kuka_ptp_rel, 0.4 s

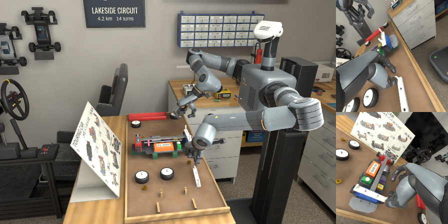R joints 93 49 -84 134 58 -90 113, 462 21 179, 0 -1 -100, 99 -11 0, 16, tips 17 23 107, 26 69 109, 6 44 75, -13 40 67. L joints 64 97 -79 127 120 -40 -51, 444 235 60, 0 0 -100, -22 98 0, 3, tips 17 -33 123, 25 -60 125, 6 -44 75, -13 -40 66. Torso joints 660. Base. Camera 670 1166 737, -10 -91 -41, -99 10 1

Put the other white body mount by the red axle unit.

R: PTP_REL {A1 -4.40, A2 13.45, A3 -1.52, A4 -3.06, A5 -3.65, A6 15.62, A7 -19.36}
R: GRIP(16.3)
L: PTP_REL {A1 0.48, A2 -3.77, A3 3.40, A4 -7.63, A5 9.39, A6 -13.91, A7 -19.90}
L: GRIP(2.8)
